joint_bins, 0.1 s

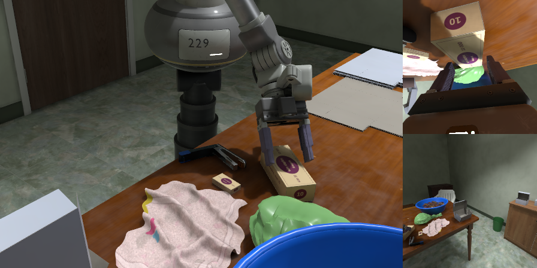R joints 14 75 35 101 26 -43 -50, 626 125 57, 69 7 -72, -10 100 0, 72. Torso joints 216. Camera 1386 -138 539, -87 10 -48, 10 99 2

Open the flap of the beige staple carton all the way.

128 130 128 126 126 128 128 194 128
